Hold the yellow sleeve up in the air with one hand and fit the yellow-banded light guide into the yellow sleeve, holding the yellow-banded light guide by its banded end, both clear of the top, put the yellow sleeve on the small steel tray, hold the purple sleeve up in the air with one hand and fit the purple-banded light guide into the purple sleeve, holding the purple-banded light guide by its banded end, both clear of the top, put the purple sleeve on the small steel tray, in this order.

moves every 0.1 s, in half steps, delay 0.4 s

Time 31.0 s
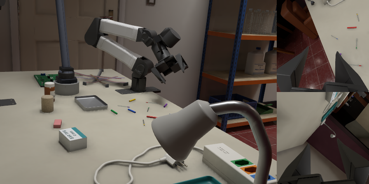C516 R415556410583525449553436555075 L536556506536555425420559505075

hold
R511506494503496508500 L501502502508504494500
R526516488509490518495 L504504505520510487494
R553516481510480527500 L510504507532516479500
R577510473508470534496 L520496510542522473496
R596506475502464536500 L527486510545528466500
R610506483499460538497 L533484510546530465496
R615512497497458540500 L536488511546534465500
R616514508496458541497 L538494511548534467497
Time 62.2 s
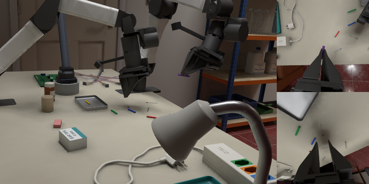C516 R494574496523597499521496598029 L537546470462584461481534592005

R522538496500502497500
R523564498503498498496
R523578498504496499500
R514588495504496502497
R507582492504498505500
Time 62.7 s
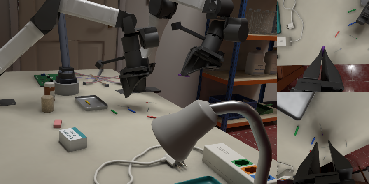C516 R495574496524597499523496597029 L537546470462584461482534592005

R504566495504498505500
R505552496502498503500
R503546498502498503500
R499548498502498506500
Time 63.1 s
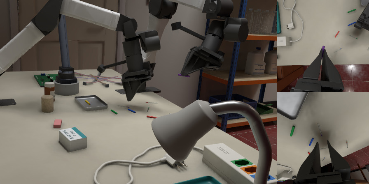C516 R497580496525597500522495597024 L537546470462584461482534592005

R495550496
R495548496
R495548496502498509500
hold
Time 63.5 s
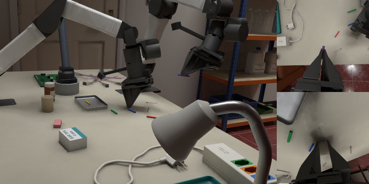C516 R497584495524597500522494597024 L537546470462584461482534592005

hold
R492548499500498510500
R489546498498500511476
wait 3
R490538500
R491498502500492507500 L490496500498508504500
R495452504502484503500 L485494504496510505500
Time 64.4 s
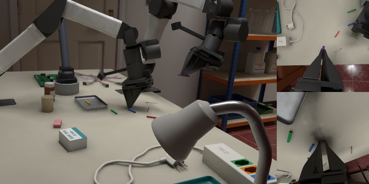C516 R497584495524597499522495597002 L537546470462584461482534592005

R503418508500472493500 L474498499494520505500
R510396513500462483500 L460502490489530506500
R504402512498452477500 L445504486485540504500
R491406512495446476500 L434506482484548505500
R485410514492440473500 L430508483481554504500
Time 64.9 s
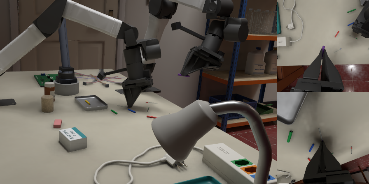C516 R497582495524597500520495598002 L536546470461584461483535592005

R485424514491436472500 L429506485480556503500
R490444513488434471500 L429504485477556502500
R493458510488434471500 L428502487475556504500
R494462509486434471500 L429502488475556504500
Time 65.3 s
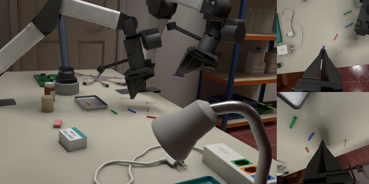C516 R498572495530595502503497600002 L530546469455582464497539592005

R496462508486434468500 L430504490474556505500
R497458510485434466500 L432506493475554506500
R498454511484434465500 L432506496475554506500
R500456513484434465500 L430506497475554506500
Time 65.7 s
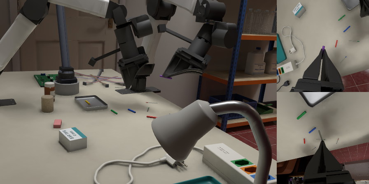C516 R493566495536593506477503597002 L520547467447579469520547586005

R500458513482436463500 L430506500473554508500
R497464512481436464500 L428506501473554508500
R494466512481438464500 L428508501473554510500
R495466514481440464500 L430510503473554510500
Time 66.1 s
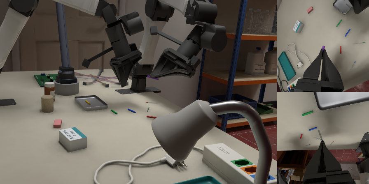C516 R489564495542590510452513587002 L510548467440576475539556573005

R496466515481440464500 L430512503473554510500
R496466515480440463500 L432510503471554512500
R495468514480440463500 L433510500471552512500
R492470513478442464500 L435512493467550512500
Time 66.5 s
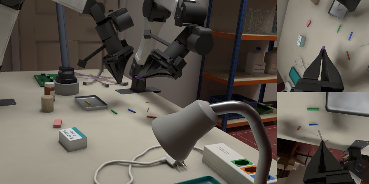C516 R486562495548587514434526571002 L500549467434573482554564555005

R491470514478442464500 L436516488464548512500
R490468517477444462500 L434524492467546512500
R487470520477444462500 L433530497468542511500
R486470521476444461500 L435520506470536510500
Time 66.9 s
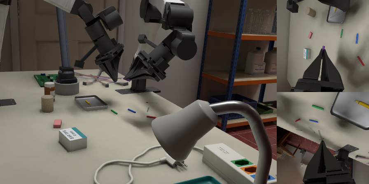C516 R482561495553583518423539550002 L491551468428569490563570532005

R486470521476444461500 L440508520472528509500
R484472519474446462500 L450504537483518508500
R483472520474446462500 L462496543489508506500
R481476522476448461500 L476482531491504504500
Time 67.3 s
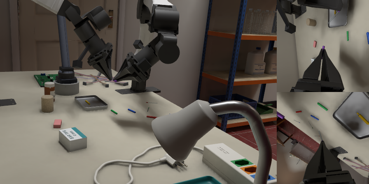C516 R478560495558578522419552527002 L482553468425566497565575509005

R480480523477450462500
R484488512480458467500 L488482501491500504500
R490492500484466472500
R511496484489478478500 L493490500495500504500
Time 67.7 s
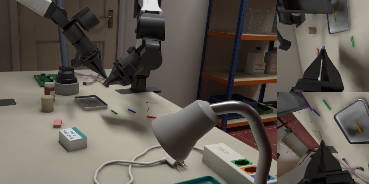C516 R474559496562574526423564503002 L475557474423564502564577502005

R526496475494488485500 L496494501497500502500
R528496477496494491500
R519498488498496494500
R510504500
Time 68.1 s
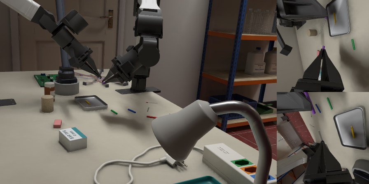C516 R469560496565570530431571484002 L474556475423564501564577500005

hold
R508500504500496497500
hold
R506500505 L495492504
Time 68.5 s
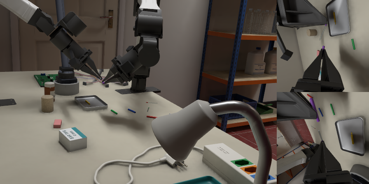C516 R471560492566569529433572481002 L475556475423564502564577500005

R505498506503492498500 L494490509499504506500
R502496509507488500500 L493488518500508510500
R503496510509484498500 L493486520498510511500
R502496509509484498500 L491484522500510513500
R503494510509484498500 L491484522500510513500
R501494512509484498500 L492486519498510511500
R500494507509486498500 L492486516498508511500
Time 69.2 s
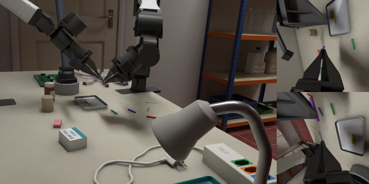C516 R471560493566569531434572481002 L475556475423564502564577499005

R502494503 L494488515497508510500
R501496502506492498500
hold
L496494505499502506500
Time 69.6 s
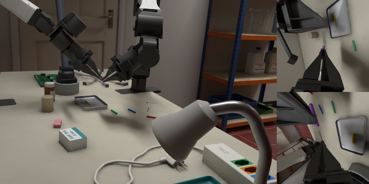C516 R472560493564567537435573480002 L474555477421561505561579496005

R500498503502498499500 L497498502500500503500
hold
hold
R502498496496500498500 L498500501503498500500
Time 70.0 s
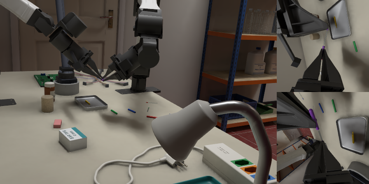C516 R472560493564566540435574481002 L474555478420560505560580494005

R504498489492500496500 L499500498
L499500498504496499500
hold
R504498492 L499500498503498500500
R504500495496502498500
hold
R502500496
hold
